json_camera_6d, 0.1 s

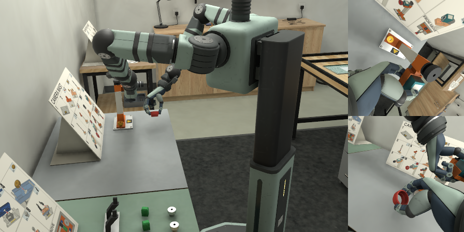R -86 -17 1515, 8 99 -9, -99 8 -9, 30, tips 13 18 104, 20 61 105, 5 60 105, -9 36 47. L -201 -135 1565, -4 -43 90, 0 -90 -43, 33, tips 12 -15 104, 20 -60 106, 5 -60 105, -8 -37 47. Base. Camera 710, -3 -91 -42
{"right": {"position": [-0.086, -0.017, 1.515], "rotation": [0.078, -0.094, -0.993, -0.993, 0.077, -0.085], "gripper": 0.030, "thumb": [0.013, 0.018, 0.104], "index": [0.020, 0.061, 0.105], "middle": [0.005, 0.060, 0.105], "ring": [-0.009, 0.036, 0.047]}, "left": {"position": [-0.201, -0.135, 1.565], "rotation": [-0.999, 0.016, -0.037, 0.001, -0.905, -0.426], "gripper": 0.033, "thumb": [0.012, -0.015, 0.104], "index": [0.020, -0.060, 0.106], "middle": [0.005, -0.060, 0.105], "ring": [-0.008, -0.037, 0.047]}, "base": [0.000, 0.000, 0.000]}

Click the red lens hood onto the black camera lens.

{"right": {"position": [-0.083, -0.029, 1.521], "rotation": [-0.114, -0.278, -0.954, -0.993, 0.058, 0.102], "gripper": 0.015, "thumb": [0.016, 0.045, 0.096], "index": [0.019, 0.047, 0.102], "middle": [0.005, 0.047, 0.100], "ring": [-0.009, 0.036, 0.047]}, "left": {"position": [-0.201, -0.136, 1.564], "rotation": [-0.999, 0.014, -0.038, 0.003, -0.904, -0.428], "gripper": 0.018, "thumb": [0.015, -0.049, 0.092], "index": [0.018, -0.040, 0.099], "middle": [0.004, -0.041, 0.097], "ring": [-0.008, -0.037, 0.047]}, "base": [0.000, 0.000, 0.000]}
